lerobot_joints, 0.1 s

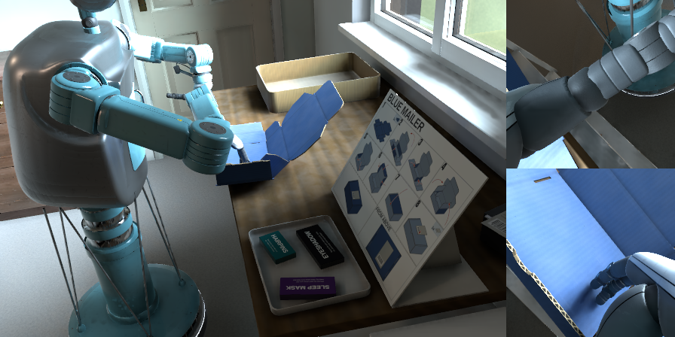R joints 81 25 -93 123 51 -90 91, 375 -39 784, -34 -3 -94, 93 13 -34, 76, tips 15 7 125, 21 104 123, 4 91 125. L joints 32 67 -35 135 74 -87 -41, 326 288 795, 4 42 -91, 9 90 42, 96, tips 122 -2 32, 27 -143 96, 4 -150 106. Torso joints 217. Base. Camera 415 -1221 1457, 3 86 -50, 99 -10 -10
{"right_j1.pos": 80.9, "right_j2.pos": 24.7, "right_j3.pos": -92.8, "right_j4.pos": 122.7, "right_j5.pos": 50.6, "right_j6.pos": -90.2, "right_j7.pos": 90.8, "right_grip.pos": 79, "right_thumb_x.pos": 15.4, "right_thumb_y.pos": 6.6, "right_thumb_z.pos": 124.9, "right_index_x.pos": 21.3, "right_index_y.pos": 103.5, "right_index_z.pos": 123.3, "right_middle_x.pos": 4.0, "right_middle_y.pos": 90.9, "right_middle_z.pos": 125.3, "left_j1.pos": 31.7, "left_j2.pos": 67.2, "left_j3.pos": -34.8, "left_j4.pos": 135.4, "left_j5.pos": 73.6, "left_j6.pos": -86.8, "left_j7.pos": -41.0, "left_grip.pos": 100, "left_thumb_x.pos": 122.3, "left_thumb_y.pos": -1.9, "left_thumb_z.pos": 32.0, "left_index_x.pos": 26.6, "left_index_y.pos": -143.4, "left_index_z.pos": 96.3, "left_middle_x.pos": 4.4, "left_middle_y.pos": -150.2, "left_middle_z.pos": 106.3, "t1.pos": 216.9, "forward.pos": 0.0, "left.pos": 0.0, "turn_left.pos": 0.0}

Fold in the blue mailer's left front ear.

{"right_j1.pos": 80.0, "right_j2.pos": 24.3, "right_j3.pos": -93.2, "right_j4.pos": 120.5, "right_j5.pos": 53.7, "right_j6.pos": -89.7, "right_j7.pos": 89.1, "right_grip.pos": 64, "right_thumb_x.pos": 15.5, "right_thumb_y.pos": 5.8, "right_thumb_z.pos": 124.9, "right_index_x.pos": 21.2, "right_index_y.pos": 90.9, "right_index_z.pos": 125.8, "right_middle_x.pos": 4.0, "right_middle_y.pos": 91.1, "right_middle_z.pos": 125.3, "left_j1.pos": 33.8, "left_j2.pos": 66.1, "left_j3.pos": -34.7, "left_j4.pos": 132.4, "left_j5.pos": 74.8, "left_j6.pos": -88.1, "left_j7.pos": -43.9, "left_grip.pos": 100, "left_thumb_x.pos": 122.0, "left_thumb_y.pos": -1.3, "left_thumb_z.pos": 30.6, "left_index_x.pos": 26.2, "left_index_y.pos": -143.9, "left_index_z.pos": 95.9, "left_middle_x.pos": 3.9, "left_middle_y.pos": -151.2, "left_middle_z.pos": 104.8, "t1.pos": 216.2, "forward.pos": 0.0, "left.pos": -0.1, "turn_left.pos": 0.0}
